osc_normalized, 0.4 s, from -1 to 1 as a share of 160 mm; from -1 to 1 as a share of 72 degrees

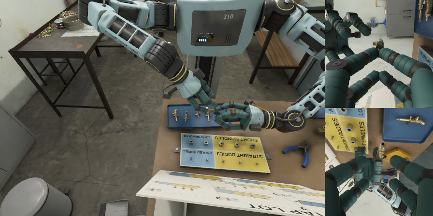R 435 -42 150, 0 65 -76, -99 -9 -8, 29, tips 19 -23 131, 19 22 132, -19 22 131, -19 -22 131. L 455 -2 110, -3 -100 5, 7 -5 -100, 0, tips 19 8 131, 19 -7 131, -19 -5 130, -19 7 130. Base. Camera 845 -124 567, -67 -11 -74, -10 99 -6

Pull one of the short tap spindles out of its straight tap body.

[0.001, -0.060, 0.004, -0.040, -0.409, 0.503, 0.47, 0.000, 0.000, 0.000, 0.000, 0.000, 0.000, 0.000, 0.000, 0.000, 0.000, 0.000, 0.000, -0.015, -0.002, 0.047, 0.001, -0.353, 0.012, 1.00, 0.000, 0.000, 0.000, 0.000, 0.000, 0.000, 0.000, 0.000, 0.000, 0.000, 0.000, 0.000, 0.000, 0.000, 0.000]
